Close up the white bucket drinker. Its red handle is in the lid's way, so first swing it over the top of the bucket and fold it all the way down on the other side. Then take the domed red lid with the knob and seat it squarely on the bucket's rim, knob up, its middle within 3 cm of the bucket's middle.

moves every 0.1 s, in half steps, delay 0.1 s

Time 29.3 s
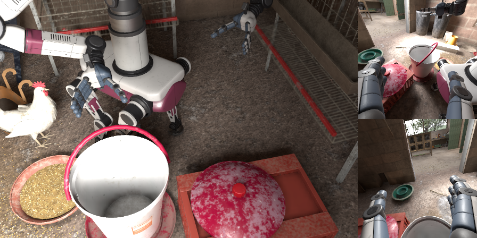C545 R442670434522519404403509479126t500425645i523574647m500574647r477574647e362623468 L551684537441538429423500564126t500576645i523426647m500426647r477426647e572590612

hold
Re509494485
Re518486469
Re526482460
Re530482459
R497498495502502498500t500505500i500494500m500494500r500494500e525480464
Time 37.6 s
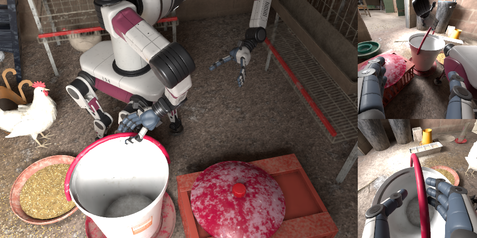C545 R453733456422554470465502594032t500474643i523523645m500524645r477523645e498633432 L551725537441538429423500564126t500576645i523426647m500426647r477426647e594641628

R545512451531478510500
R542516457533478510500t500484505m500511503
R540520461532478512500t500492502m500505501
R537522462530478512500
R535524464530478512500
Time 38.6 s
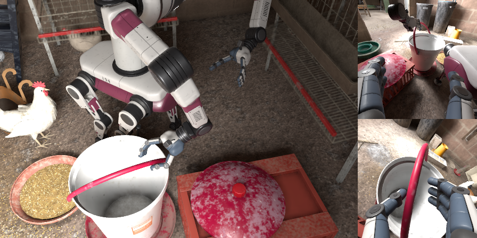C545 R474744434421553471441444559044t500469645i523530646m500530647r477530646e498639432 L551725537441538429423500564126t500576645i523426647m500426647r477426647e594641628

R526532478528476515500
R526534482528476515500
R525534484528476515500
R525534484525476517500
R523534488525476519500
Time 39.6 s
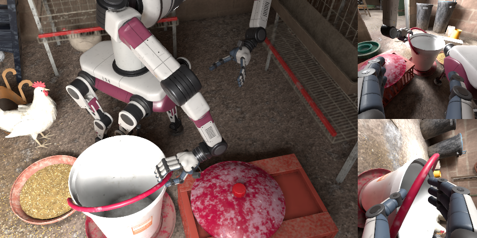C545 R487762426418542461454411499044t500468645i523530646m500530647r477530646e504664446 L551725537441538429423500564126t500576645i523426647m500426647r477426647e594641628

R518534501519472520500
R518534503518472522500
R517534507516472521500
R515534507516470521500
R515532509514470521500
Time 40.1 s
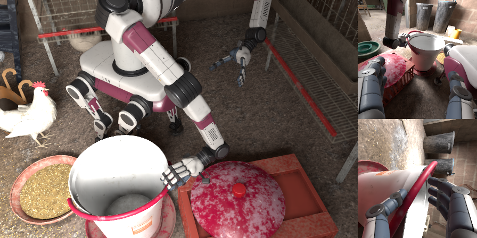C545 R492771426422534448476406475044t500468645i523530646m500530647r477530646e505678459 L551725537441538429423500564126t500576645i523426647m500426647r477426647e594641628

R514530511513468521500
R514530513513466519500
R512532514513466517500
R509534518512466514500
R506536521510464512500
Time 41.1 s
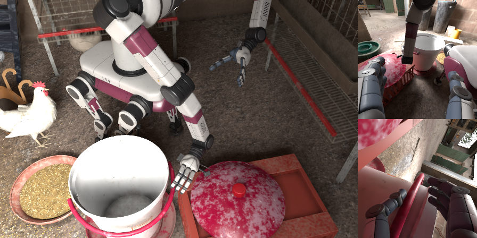C545 R497790435454531417527415454044t500468645i523530646m500530647r477530646e499697480 L551725537441538429423500564126t500576645i523426647m500426647r477426647e594641628

R490536521526500503500
R492526513522506502500
R492516509516508501500
R495508505508506499500
hold
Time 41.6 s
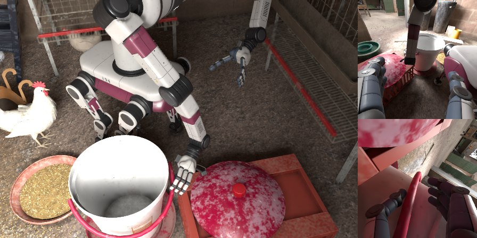C545 R495799440454545424530427439044t500468645i523530646m500530647r477530646e498697479 L551725537441538429423500564126t500576645i523426647m500426647r477426647e594641628

hold
hold
R514496501502502490500t500492500i500509501m500508500r500509501
R528490501502502480500t500483500i500517501m500517500r500517501
R540480501501504472500t500476500i500525500m500524500r500525500
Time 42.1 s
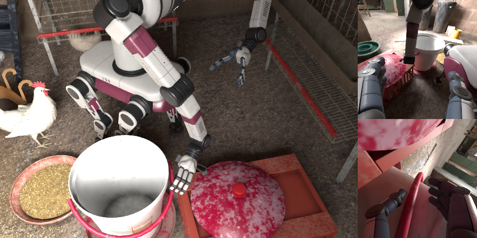C545 R497799440455548425525427437050t500466645i523533647m500533647r477533647e499696478 L551725537441538429423500564126t500576645i523426647m500426647r477426647e594641628

R542474504502506466500t500475500i500526500m500526500r500526500
R546470502503506462500t500480499i500518499r500518499
R546468504503506462500t500487499m500510499
R548468505503504462500
R548470505503504462500
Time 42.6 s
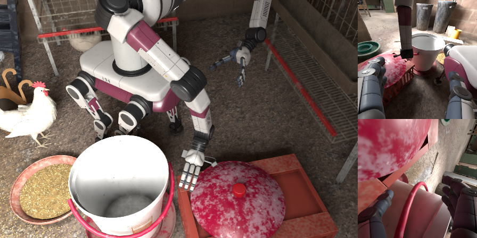C545 R509792441470563428498424435105t500438645i523561647m500561647r477561647e510681469 L551725537441538429423500564126t500576645i523426647m500426647r477426647e594641628

R548472505503506462500t500499500i500501500r500501500
R548472505503506462500t500499500e520454489
R550474505503506462500e518460493
R552476505501504462500e514466490
R552480505501504462500e508474489
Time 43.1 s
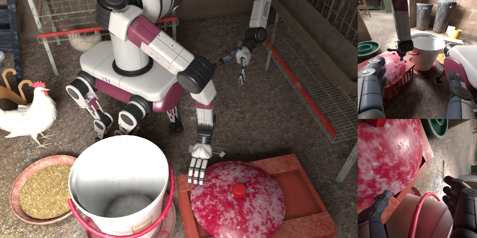C545 R522785443491572431469432434108t500436645i523562647m500562647r477562647e516668464 L551725537441538429423500564126t500576645i523426647m500426647r477426647e593641628

R552482505503504460500
R552482505503506460500
R552488505503506462500
R556490504503504462500
R554492504501504460500
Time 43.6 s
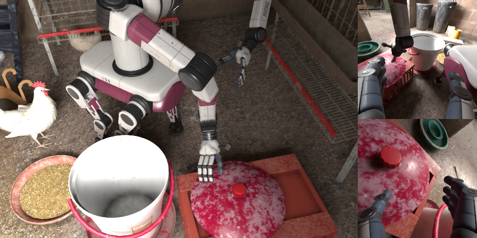C545 R537781445513573433444449434108t500436645i523562647m500562647r477562647e517663462 L551725537441538429423500564126t500576645i523426647m500426647r477426647e593641628

R554494504501504460500
R554498504503504462500
R553500501503504464500
R547502500502504466500
R536504501501502472500
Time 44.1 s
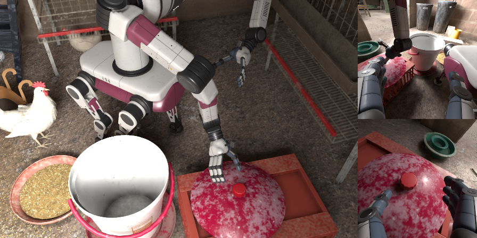C545 R551779445535566433428473436108t500436645i523562647m500562647r477562647e516666462 L551725537441538429423500564126t500576645i523426647m500426647r477426647e594641628

R527502499501500482500
R512502500500500490500
hold
R500500500500500500500
R500500500
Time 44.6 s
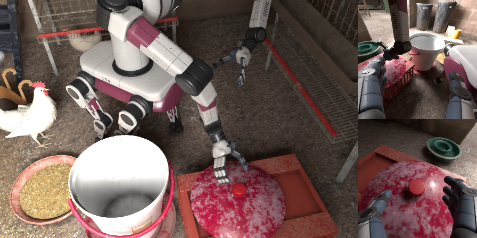C545 R556780445542561433424483437108t500436645i523562647m500562647r477562647e514669463 L551725537441538429423500564126t500576645i523426647m500426647r477426647e594641628

hold
R503510496t500509500i500492500m500491500r500492500
R508526487t500513500i500488500m500488500r500488500
R514540480i500488500m500488500r500488500
R519548473t500508500i500488500m500488500r500488500
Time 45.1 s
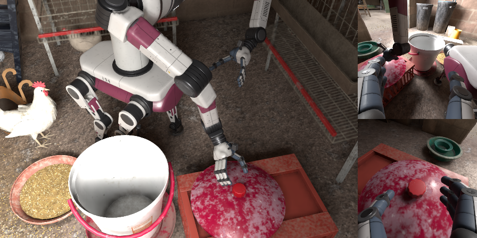C545 R558783444541562433425482437092t500444645i523554647m500553647r477554647e513672464 L551725537441538429423500564126t500576645i523426647m500426647r477426647e593641628

R517546473t500505500i500488500m500488500r500488500
R512536478t500504500i500488500m500488500r500488500
R509524485t500506500i500488500m500488500r500488500
R506514491t500508500i500488500m500488500r500488500
R503508494t500510500i500488500m500488500r500488500
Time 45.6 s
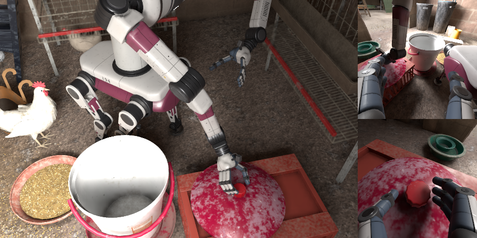C545 R561793438541562433424482437068t500451645i523538647m500537647r477538647e508683470 L551725537441538429423500564126t500576645i523426647m500426647r477426647e594641628

Rt500510500i500495500m500499500r500495500
Rt500511500i500495500m500502500r500495500
Rt500512500i500496500r500496500
Rt500512500
Rt500505499i500497499m500494499r500497499
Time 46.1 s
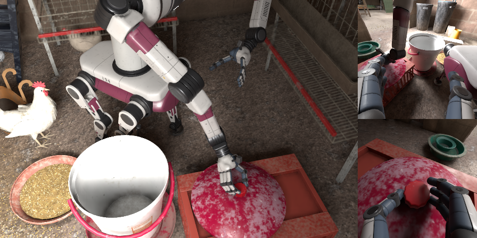C545 R561794438542562433425482437052t500464645i523528647m500534647r477529647e508684470 L551725537441538429423500564126t500576645i523426647m500426647r477426647e594641628

R500496500t500514496i500492498m500488498r500490497
R500492500t500524491i500487496m500482496r500483495
R500480500t500527490i500488496m500483496r500483495
R500468500t500529490i500489497m500479496r500480495
R500456498t500527491r500479495
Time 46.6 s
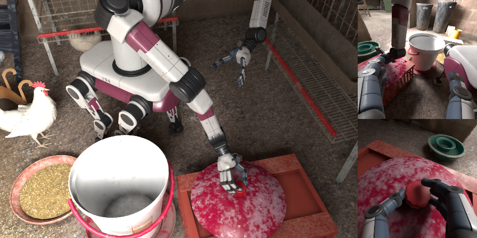C545 R561791438542562433425482437047t500468644i523515643m500533646r477529646e509682469 L551725537441538429423500564126t500576645i523426647m500426647r477426647e594641628

R500452500t500526492i500497500
R500456500t500524492m500479495r500479494
R500466500t500523493i500501501m500480495r500480494
R500478500t500521494i500502501m500481496r500481495
R500488500t500520495i500502501r500482495
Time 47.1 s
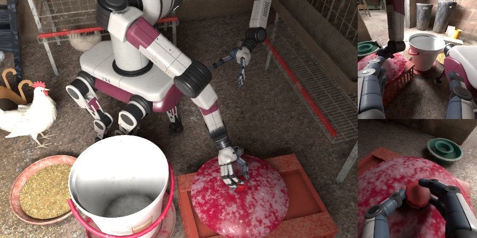C545 R561781438542562433425482437047t500468644i523511643m500533647r477529647e513671462 L551725537441538429423500564126t500576645i523426647m500426647r477426647e593641628

Rt500519495i500502501m500482496
hold
Rt500519495i500502500m500483496r500483495
R500496500
R496480501t500518495i500501500
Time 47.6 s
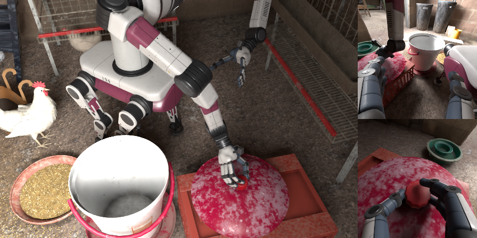C545 R561780438542562433425482437048t500467644i523514644m500533647r477528647e513669462 L551725537441538429423500564126t500576645i523426647m500426647r477426647e594641628

R492460501500502500500r500484496
R488436500500508500500t500520495
R480422500500516502500
R465412500500520502500e513420474
R451410501500524502500
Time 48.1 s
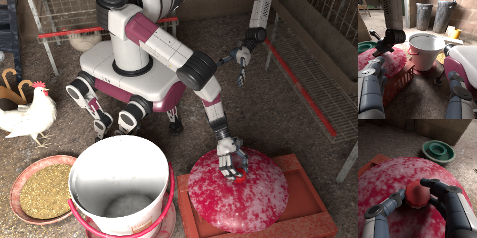C545 R557765438536562430420482443048t500467644i523514644m500533647r477528647e516658457 L551725537441538429423500564126t500576645i523426647m500426647r477426647e593641628

R437414501500524500500
R425424499498524500500
R414436494498526500500
R408446493500526502500
R402458492500524502500
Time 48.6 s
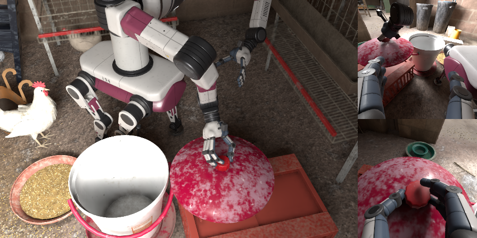C545 R538745437521562424410482461048t500467645i523514644m500533647r477528647e514640448 L551725537441538429423500564126t500576645i523426647m500426647r477426647e594641628

R398466492500524502500
R394474491498524500500
R394478491498526500500
R394484491500526502500
R394488491500524502500
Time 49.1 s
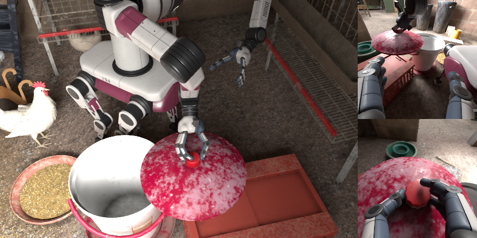C545 R511737435504562422403482481048t500467645i523514644m500533647r477528647e506635439 L551725537441538429423500564126t500576645i523426647m500426647r477426647e594641628

R393492495500524500500
R393494497500524500500
R392496499500524502500
R392498503498524502500
R393502507498524502500e461524479
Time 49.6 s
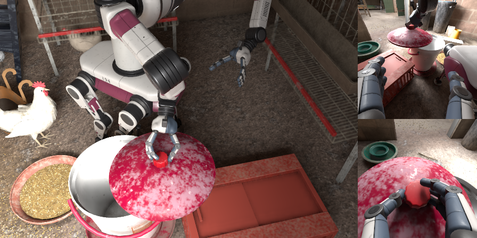C545 R482736433487562423402482502048t500467645i523514644m500533647r477528647e494637430 L551725537441538429423500564126t500576645i523426647m500426647r477426647e594641628

R394504511500524500500e461526481
R395506517500524500500e457532482
R400510522500522500500
R410516526500518502500
R420520526500514502500
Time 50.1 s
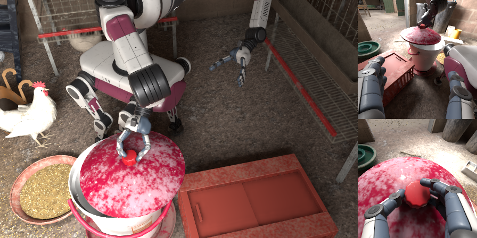C545 R454738438472562427404482522048t500467645i523514644m500533647r477528647e483645425 L551725537441538429423500564126t500576645i523426647m500426647r477426647e594641628

R437524523
R452526520
R471530513
R486532508
R495528503
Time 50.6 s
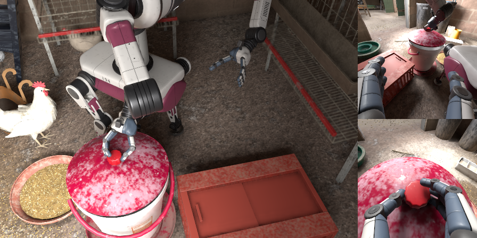C545 R441745442468561428405482527048t500467645i523514644m500533647r477528647e477658426 L551725537441538429423500564126t500576645i523426647m500426647r477426647e594641628

R498522502
R500518500
R502514500
R502510500
R500508500
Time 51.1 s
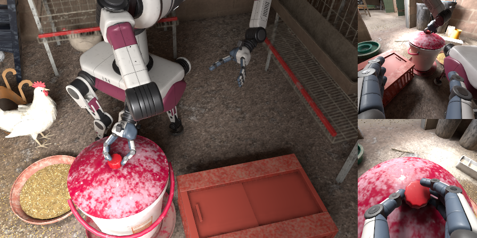C545 R440751442468561428405482527048t500467645i523514644m500533647r477528647e477662427 L551725537441538429423500564126t500576645i523426647m500426647r477426647e594641628

hold
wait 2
Rt500510498m500491498r500491498
R500498502t500501500m500499500r500499500
R502496502t500499500i500502500m500502500r500502500
R502494502t500498500i500503500m500503500r500503500
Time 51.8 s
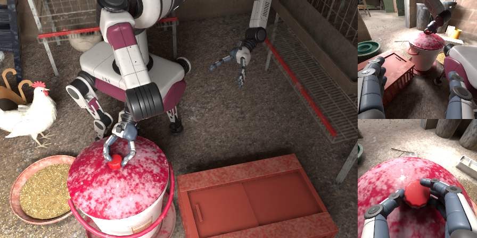C545 R440751443468562428405481526050t500465645i523514644m500533647r477529647e477663428 L551725537441538429423500564126t500576645i523426647m500426647r477426647e594641628

R503480507t500497500i500505500m500504500r500504500
R508462512t500492500i500514502m500507500r500509500
R522440514t500484500i500527503m500515500r500517500
R538426515t500484500i500529503m500515500r500518500e526450493
R559430511t500489500i500523501m500510499e558436506
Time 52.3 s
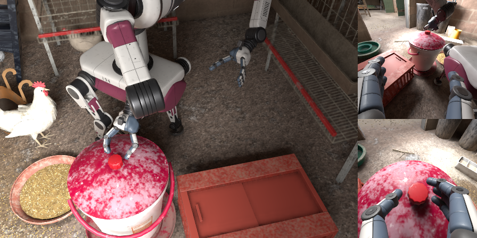C545 R444742445468562428405482526070t500456645i523533646m500544647r477541647e479659426 L551725537441538429423500564126t500576645i523426647m500426647r477426647e594641628

R570444505e561434511
R565462500e541446508
R547480496
R525492496t500499500
Ri500501500
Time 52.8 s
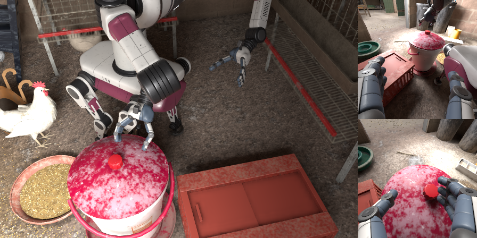C545 R458731446468562428405481526084t500449645i523550647m500550646r477550647e489644428 L551725537441538429423500564126t500576645i523426647m500426647r477426647e594641628

R500500500
hold
hold
R500500500
hold
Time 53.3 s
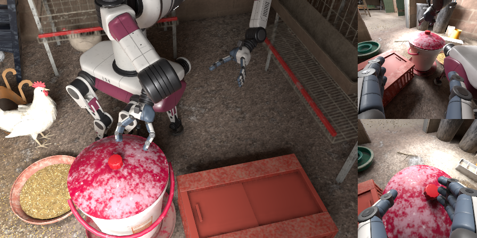C545 R459730446468561428405481526084t500448645i523550647m500551646r477550647e490644428 L551725537441538429423500564126t500576645i523426647m500426647r477426647e594641628

hold
hold
hold
hold
hold
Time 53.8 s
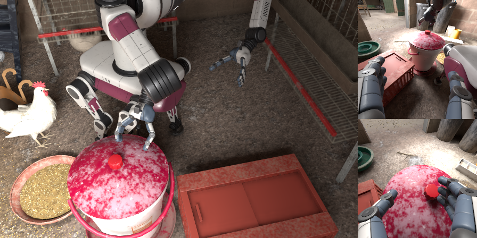C545 R459730446468561428405481526084t500448645i523550647m500551646r477550647e490644428 L551725537441538429423500564126t500576645i523426647m500426647r477426647e594641628

done
